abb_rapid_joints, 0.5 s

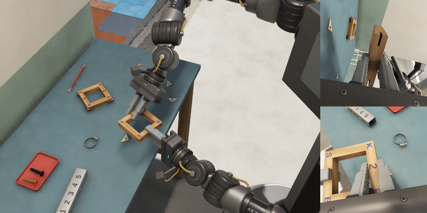R joints 86 63 -105 118 -31 -30 -73, 580 -311 135, 66 26 -70, 37 -93 0, 16. L joints 43 2 -73 75 -1 2 -48, 553 -227 125, 36 -93 0, 1 0 100, 19. Torso joints 759. Camera 814 457 1014, -27 -63 -73, -92 39 1
T_ROB_R: MoveAbsJ [86.3,62.6,-104.8,117.6,-30.9,-29.6,-73.3], vmax, fine, tool0;
T_ROB_R: g_MoveTo 16.5;
T_ROB_L: MoveAbsJ [43.4,1.9,-73.3,75.4,-1.2,1.7,-48.1], vmax, fine, tool0;
T_ROB_L: g_MoveTo 19.3;
Set_torso [758.7];

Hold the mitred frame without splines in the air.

T_ROB_R: MoveAbsJ [86.3,62.6,-104.8,117.5,-30.9,-29.5,-73.4], vmax, fine, tool0;
T_ROB_R: g_MoveTo 45.5;
T_ROB_L: g_MoveTo 0.1;
